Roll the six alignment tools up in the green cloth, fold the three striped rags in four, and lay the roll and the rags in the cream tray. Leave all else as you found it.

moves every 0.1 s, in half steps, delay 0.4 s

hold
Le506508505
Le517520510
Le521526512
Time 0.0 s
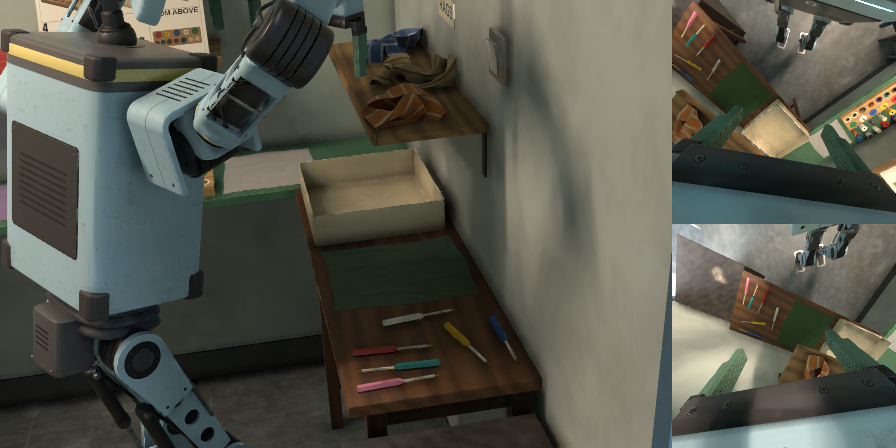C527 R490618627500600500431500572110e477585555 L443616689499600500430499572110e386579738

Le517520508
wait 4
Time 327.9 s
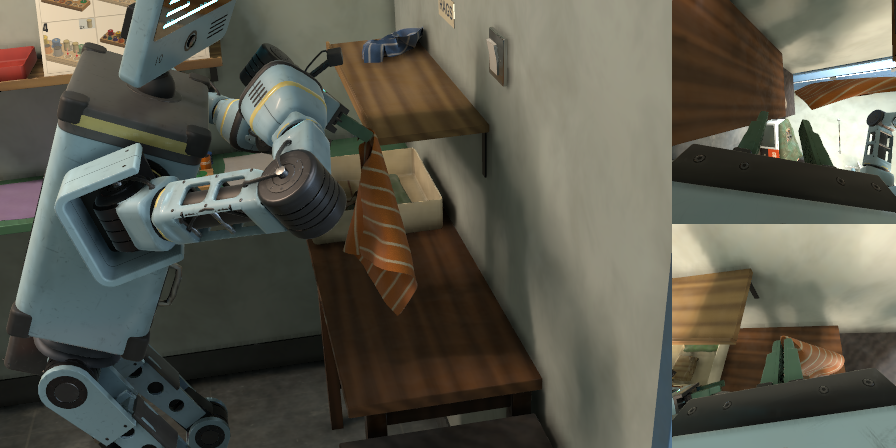C527 R502647617570567524533500406003e478632532 L479705676547535419480414452044e399676776

hold
hold
hold
hold
hold
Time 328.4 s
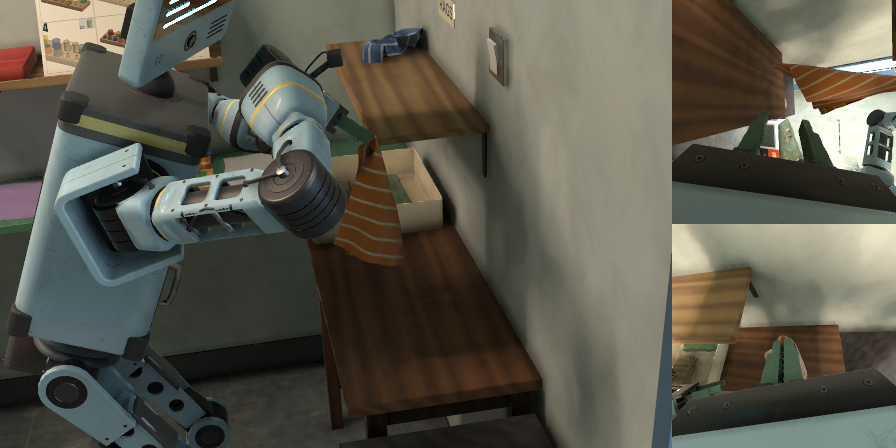C527 R502647618570567524533500406003e478632532 L478704676547535419480414452044e399676776

hold
hold
hold
hold
hold
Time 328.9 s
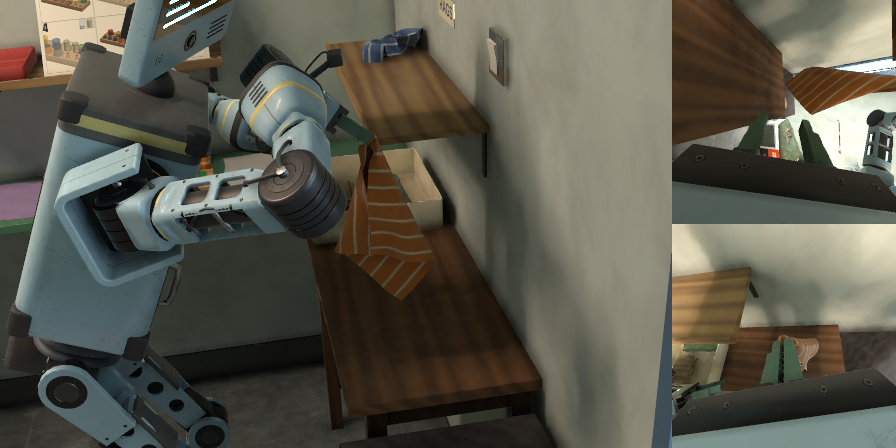C527 R502647617570567524533500406003e478632532 L478704676547535419480414452044e399676776

hold
hold
hold
hold
hold
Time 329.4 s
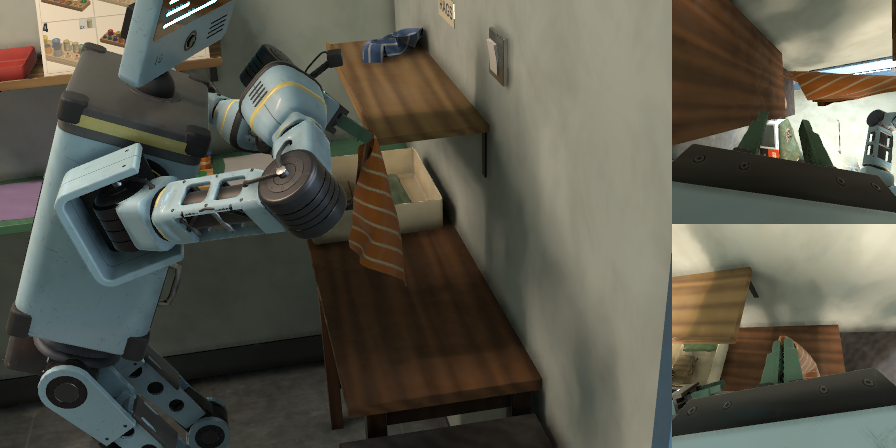C527 R502647617570567524533500406003e478632532 L478704676547535419480414452044e399676776

hold
hold
hold
hold
hold
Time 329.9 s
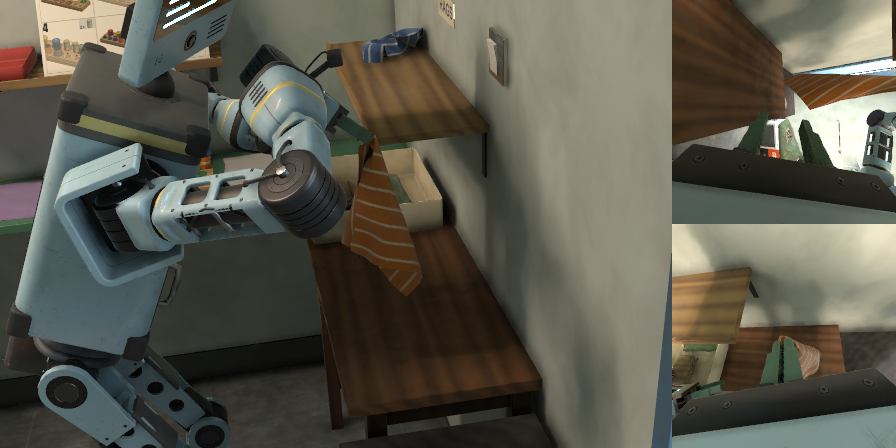C527 R502647617570567524533500406003e478632532 L478704676547535419480414452044e399676776

hold
hold
hold
hold
hold
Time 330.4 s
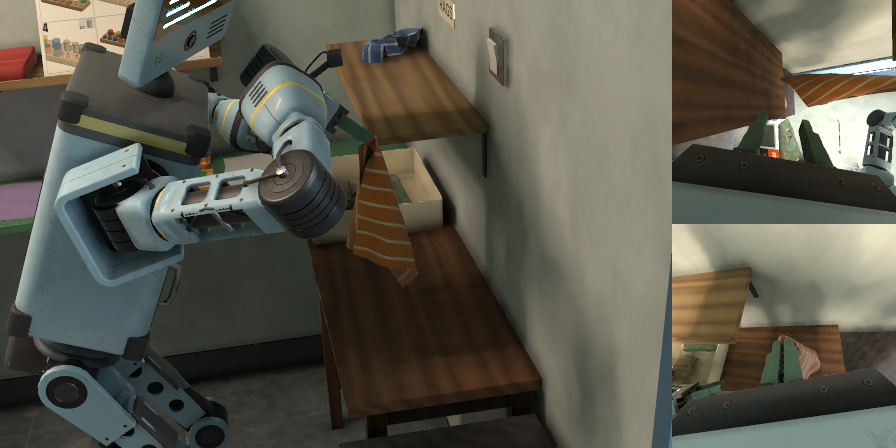C527 R502647617570567524533500406003e478632532 L478704676547535419480414452044e399676776

hold
hold
hold
hold
hold
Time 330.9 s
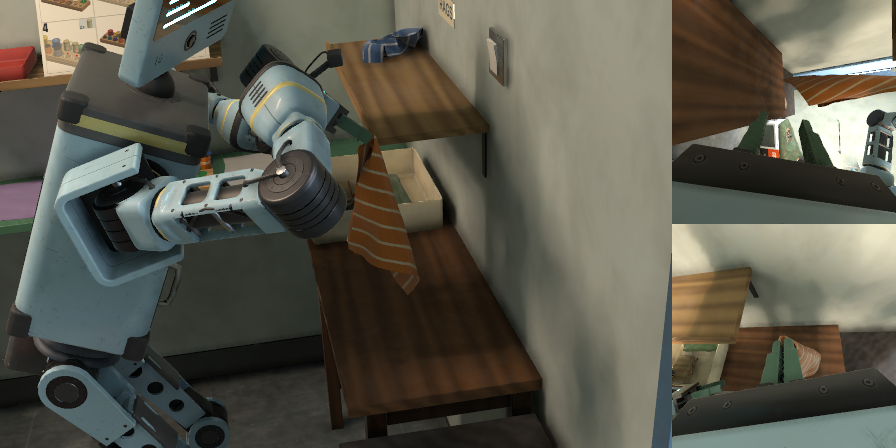C527 R502647617570567524533500406003e478632532 L478704676547535419480414452044e399676776

hold
hold
hold
hold
hold
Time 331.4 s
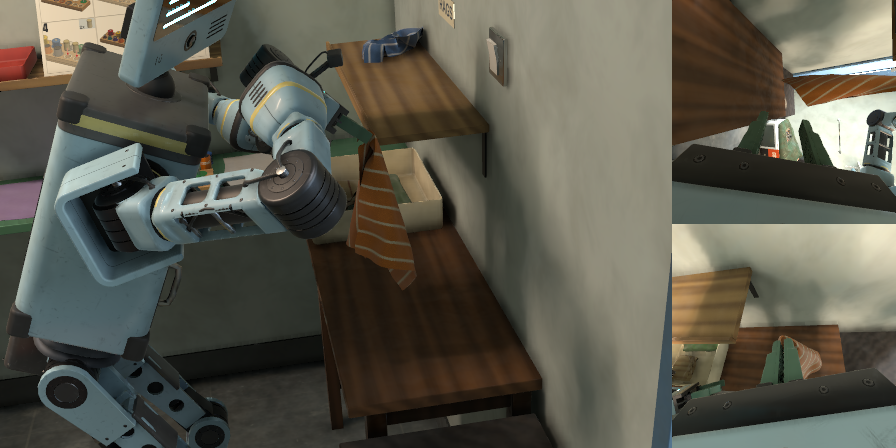C527 R502647617570567524533500406003e478632532 L478704676547535419480414452044e399676776

hold
hold
hold
hold
hold
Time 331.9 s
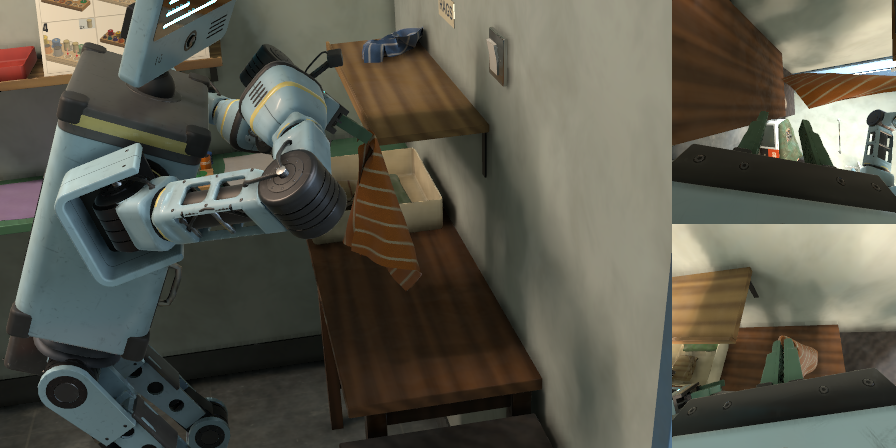C527 R502647617570567524533500406003e478632532 L478704676547535419480414452044e399676776

hold
hold
hold
hold
hold
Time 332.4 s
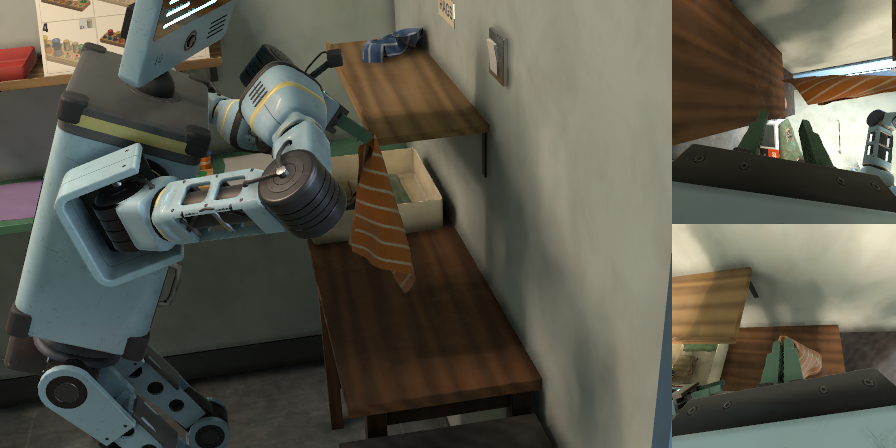C527 R502647617570567524533500406003e478632532 L478704676547535419480414452044e399676776

hold
hold
hold
hold
R502502498500502498500 L503498494503502494500
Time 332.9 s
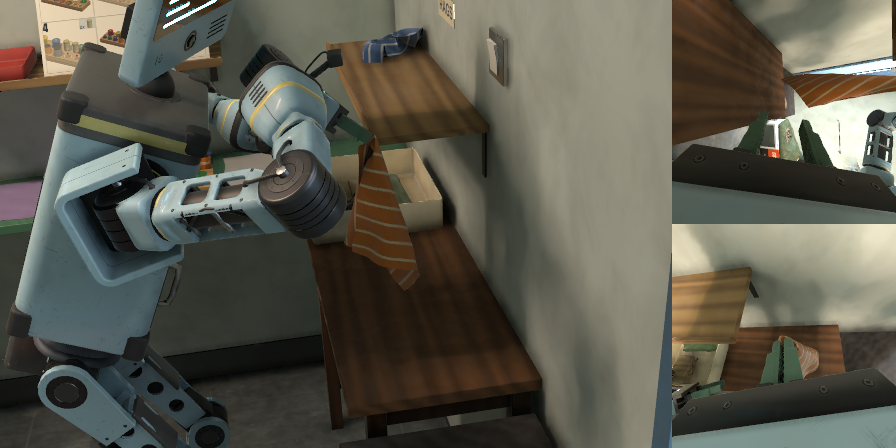C527 R502647617570567524533500406003e478632532 L478704676547535419480414452044e399676776

R504502498502506498500 L506496487506506487497
R506502499502508498500 L510494479506510479500
R508502501500510496500 L515490476509512475500
R510502501500512496500 L515490472511514473500e530520487
R510500499502514496500 L514490469511514471500e532518487
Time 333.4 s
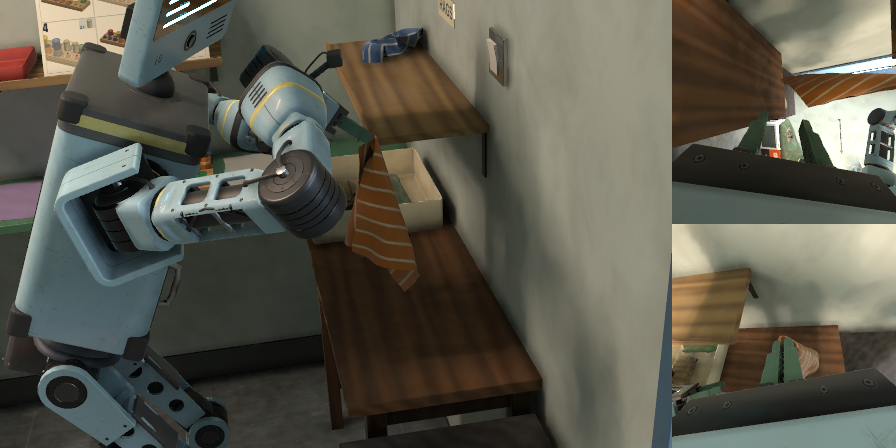C527 R502647617571567524532500405003e478632532 L479704675547534419477416451044e400677776

R508502499502514496500 L514490467509514473500
R506504499500512498500 L514490467509512473496
R508500499500512496500e500484514 L514488469509512473500
R508502499500512496500e499482508 L512490467509514473496
R508502499500512496500e499482510 L512490465511514473500
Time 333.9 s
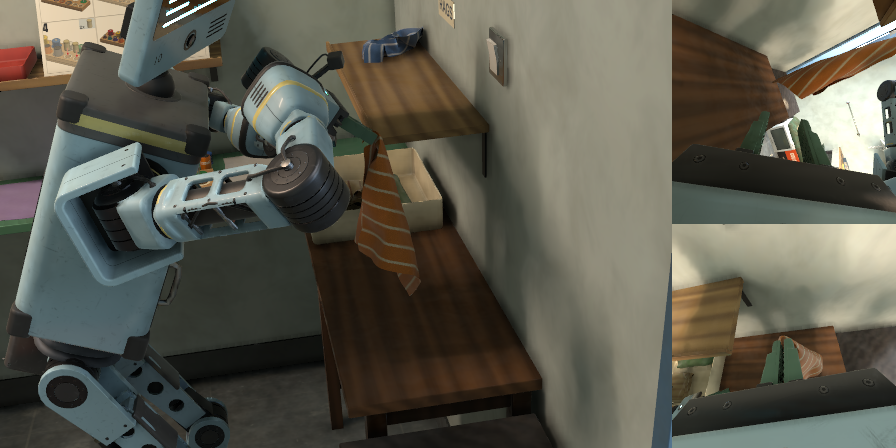C527 R505648617575564516520500402003e479631536 L483702667545530416449431449041e408684772

R508504499500512498500e499482510 L512492465511512475500
R508502499500512498500e497478512 L512490465509512475500
R508500499500514496500e498478514 L512490465509512473500
R508502499500514496500e500482518 L512492463509514473497
R506502499500512498500e498482514 L514490463509514473500
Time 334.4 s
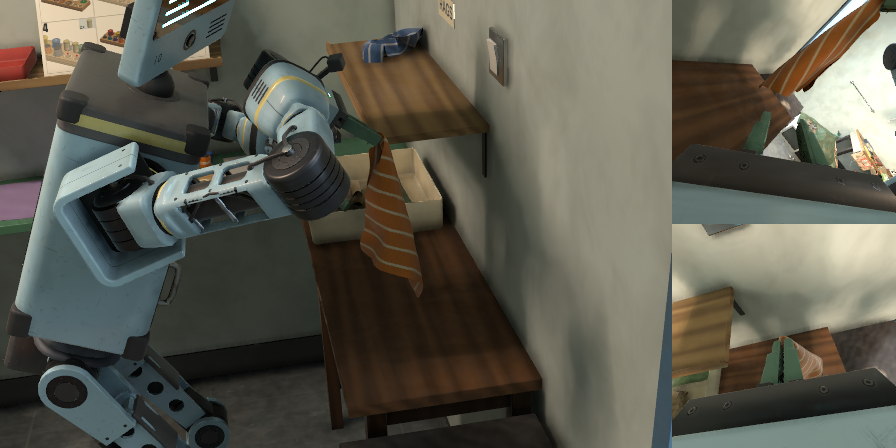C527 R507649617578562507509500400003e479627539 L486699658541527413428451451037e417689767

R508504499500512498500e496480514 L512492463511512473500
R508502499500514496500e498480516 L512488461511512473500
R506502499498514496500e498478520 L511490459509514473500
R506502499498512498500 L510492461509514473500
R506502499500510498500e494480513 L508494469508510479500
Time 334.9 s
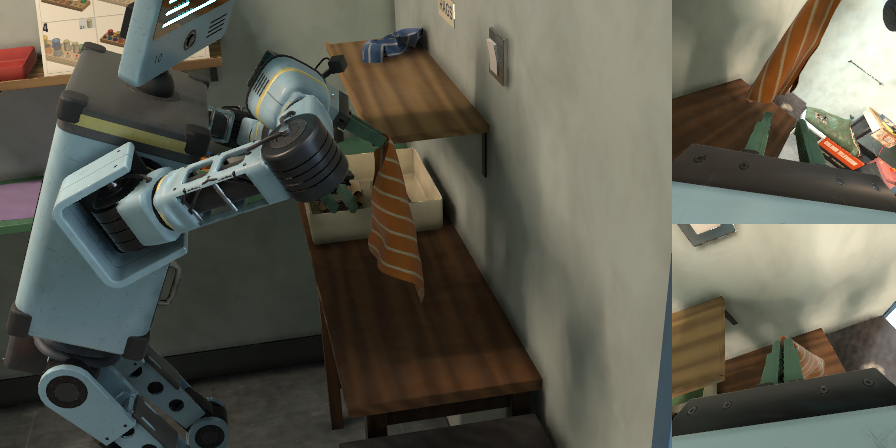C527 R509649616580559498497500400003e479622543 L490696648537525410413476457034e427692761

R504502498500508498500 L507494477506506485500
L503496488503504492500
hold
L500500500
hold
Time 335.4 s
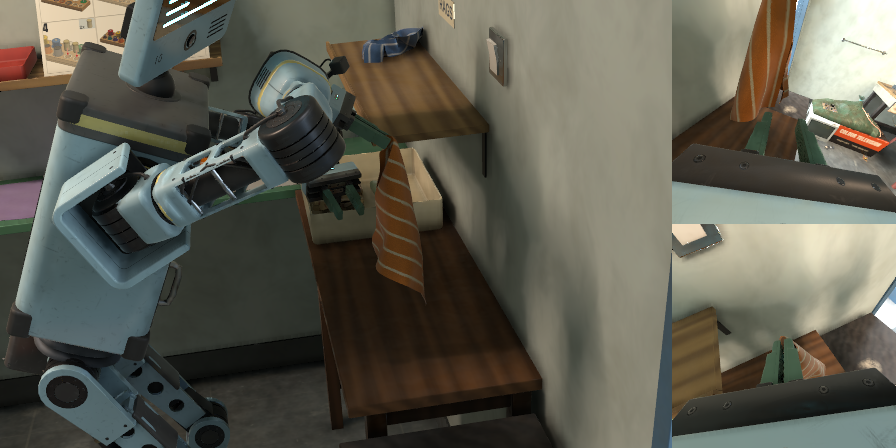C527 R511650616581557488486500401003e478617547 L492694638533524409406499466034e436693754

hold
hold
hold
hold
hold
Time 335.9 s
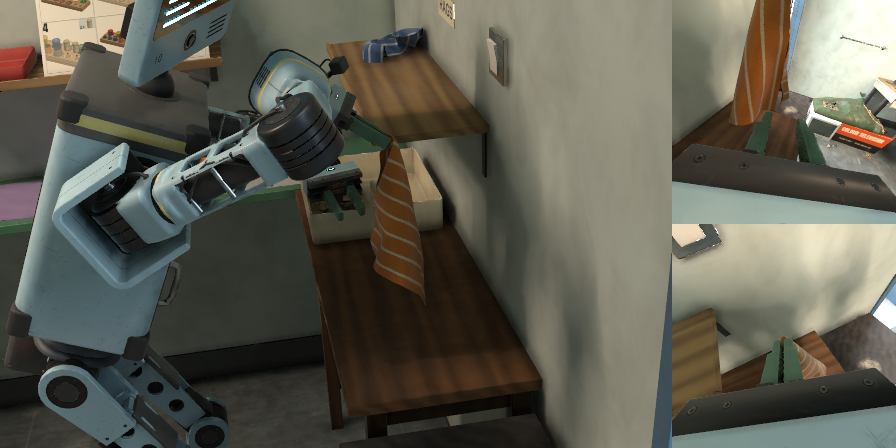C527 R511650616581557488486500401003e478617547 L492694638532524409406500467034e436693754

hold
hold
hold
hold
hold
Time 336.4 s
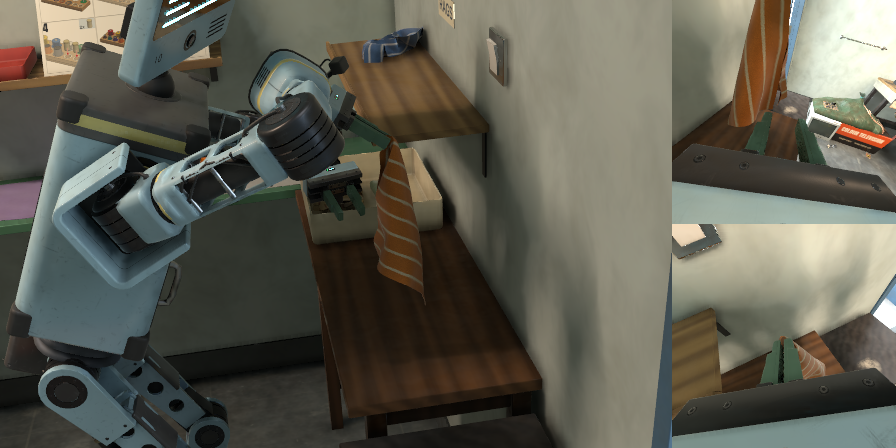C527 R511650616581557488486500401003e478617547 L492694638532524408406500467034e436693754

hold
hold
hold
hold
hold
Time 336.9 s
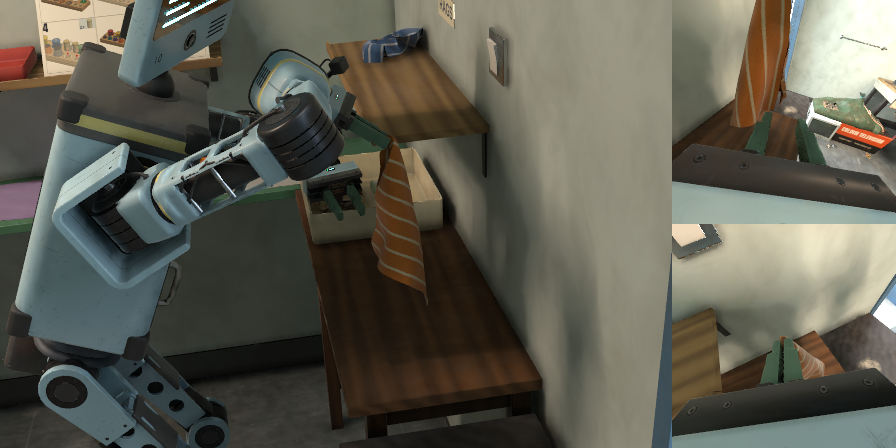C527 R511650616581557488486500401003e478617547 L492694638532524409406500467034e436693754

hold
hold
L507500491500504500497
L514500481498508500496
L521502472498510498500
L524504466498512498500
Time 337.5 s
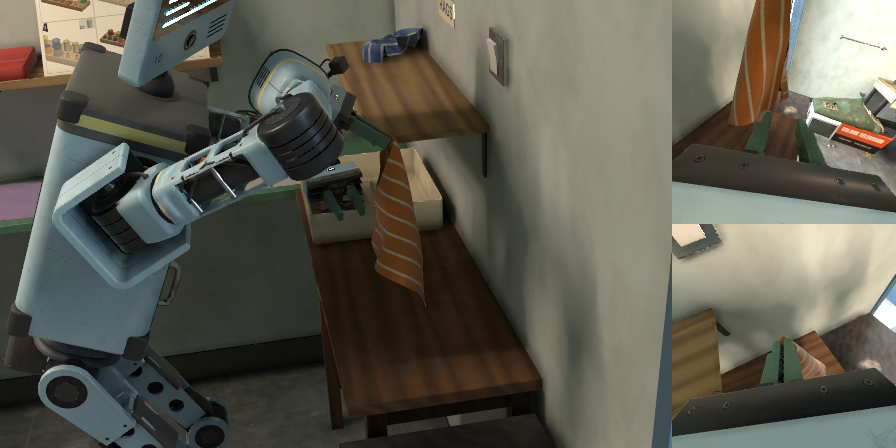C527 R511650616581557488486500401003e478617547 L492694638532524409406500467034e436693754

L520502464498512500500
L514504465498508500497
L510506467500506500500
L507506471
L507504477500502500500
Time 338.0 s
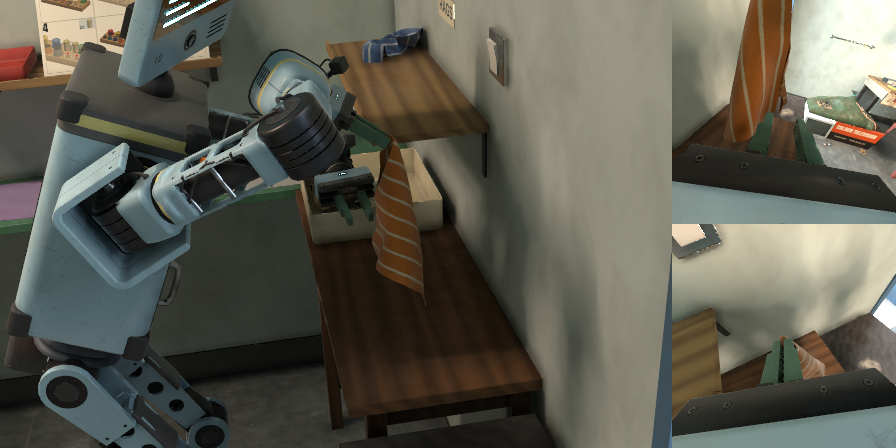C527 R511650616581557488486500401003e478617547 L497694630523522405403500476030e443694747

L504504484500502500500
L501504492
hold
hold
hold
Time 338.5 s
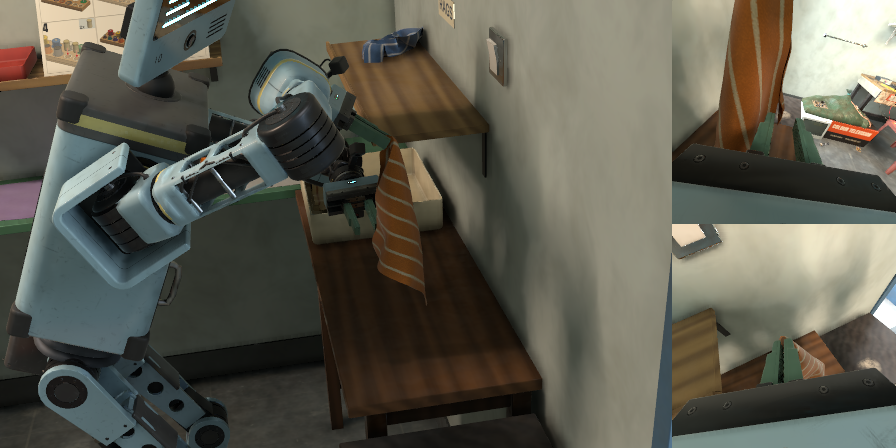C527 R511650616581557488486500401003e478617547 L499696623520522405402500480027e448696740

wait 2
L501506492
L502512484
L502514478
L505514474
L505514472
L505510472
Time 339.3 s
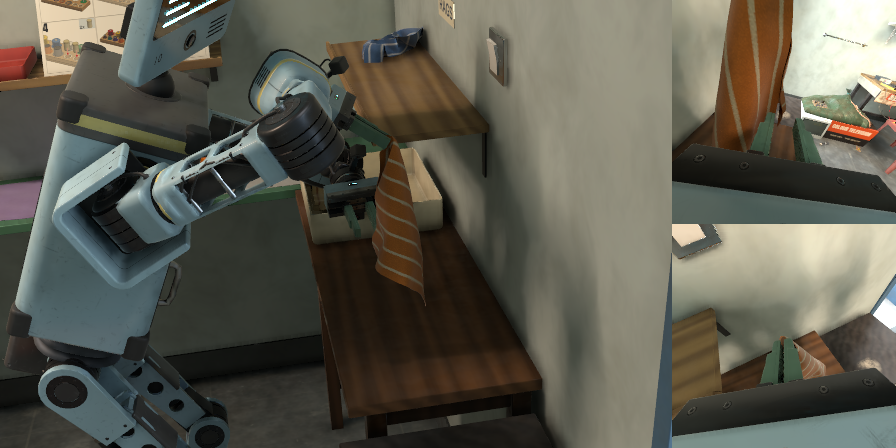C527 R511650616581557488486500401003e478617547 L499697621520522405402500480027e448697739

L505508476e512498481
L504504480
L503502490
hold
L500500500
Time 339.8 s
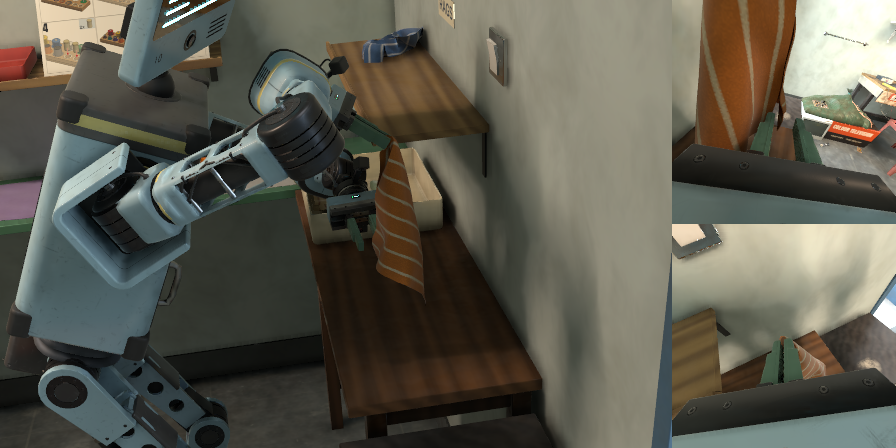C527 R511650616581557488486500401003e478617547 L500700614520522405402500480027e451698733

L500500500500500500491
hold
hold
hold
L502500500500500500492
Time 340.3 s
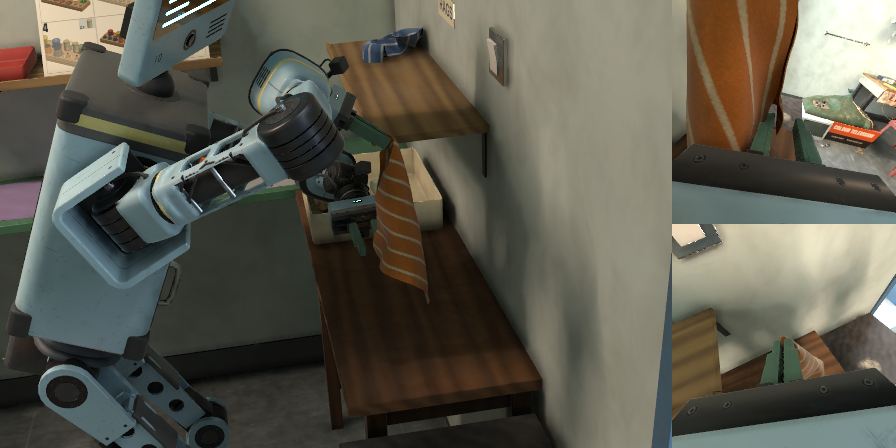C527 R511650616581557488486500401003e478617547 L501701613520522405402500480026e452698732

L504500500
L506500501500500500495
L506500501500500500491
hold
L502498500
